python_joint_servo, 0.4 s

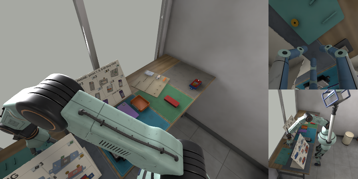R joints -32 51 77 -4 48 105, 506 324 94, 0 0 -100, 33 -94 0, 36, tips 0 -26 146, 23 13 147, -22 13 146. Torso joints 315. Base. Camera 27 155 768, 50 -47 -72, -69 -73 0
arm.servo_j([-0.563, 0.886, 1.349, -0.063, 0.842, 1.841])
arm.gripper.move(0.036)
arm.move_thumb(0.000, -0.026, 0.146)
arm.move_index(0.023, 0.013, 0.147)
arm.move_middle(-0.022, 0.013, 0.146)
torso.move(0.315)
base.move(0.000, 0.000, 0.000)

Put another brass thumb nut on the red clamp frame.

arm.servo_j([-0.670, 1.076, 1.042, -0.056, 0.957, 1.751])
arm.gripper.move(0.037)
